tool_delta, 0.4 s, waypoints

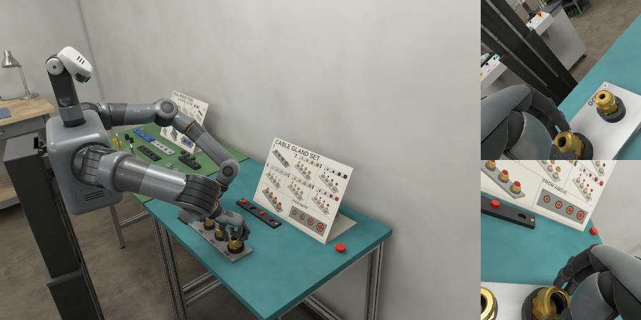R -102 894 1146, 0 100 -1, 100 1 7, 41, tips 17 17 124, 26 74 125, 6 74 125, -13 42 57. L -211 895 1293, -1 100 0, 93 1 36, 26, tips 17 -25 124, 25 -67 124, 6 -68 124, -14 -43 56. Base. Camera 959, -4 45 89, 100 9 0

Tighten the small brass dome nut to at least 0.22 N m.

R500500500500500417509t499496500i500504500m500505500r500499500 L499499500499499418504t500502500i500498500m500498500r500500500 B500500500
